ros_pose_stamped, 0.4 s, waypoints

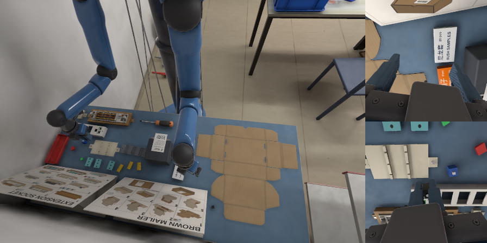R 500 -191 81, 0 0 -100, 50 -87 0, 13. L 388 360 107, 0 0 -100, 0 -100 0, 94. Base. Camera 504 496 921, -34 -30 -89, -50 86 -10
right_pose: {position: {x: 0.5004, y: -0.1906, z: 0.0807}, orientation: {x: -0.966, y: -0.258, z: -0.002, w: 0.000}}
right_gripper: {position: 0.0130}
left_pose: {position: {x: 0.3876, y: 0.3598, z: 0.1069}, orientation: {x: 1.000, y: 0.000, z: 0.000, w: 0.000}}
left_gripper: {position: 0.0940}
base: {forward: 0.0000, left: 0.0000, turn_left: 0.000}

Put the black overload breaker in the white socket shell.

right_pose: {position: {x: 0.3555, y: -0.1382, z: 0.0801}, orientation: {x: -0.980, y: -0.200, z: 0.000, w: 0.003}}
right_gripper: {position: 0.0091}
left_pose: {position: {x: 0.3876, y: 0.3597, z: 0.1069}, orientation: {x: 1.000, y: 0.000, z: 0.000, w: 0.000}}
